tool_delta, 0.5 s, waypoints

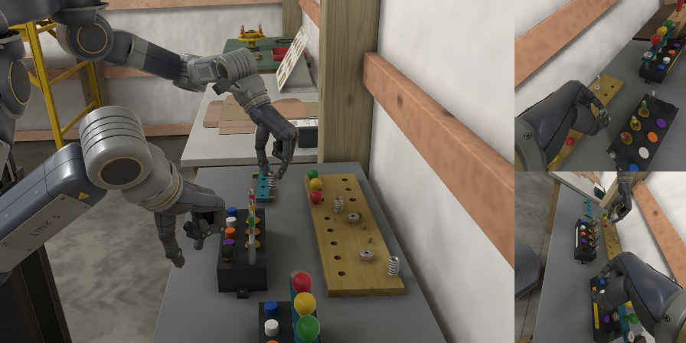R -115 385 555, 0 100 0, 48 0 88, 17, tips 15 24 124, 15 69 125, 7 43 74, -10 40 66, -21 39 59. L 18 412 864, -11 97 -21, -88 1 48, 7, tips 15 -30 124, 16 -60 126, 7 -45 63, -10 -43 56, -22 -42 51. Base. Camera 598, -2 43 90, 100 4 0

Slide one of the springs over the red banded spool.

R500500500500500500501t500500500i500500500m500500500l500500500 L516547503498501503493t501487496i502513496m500500501r500500500l500500500
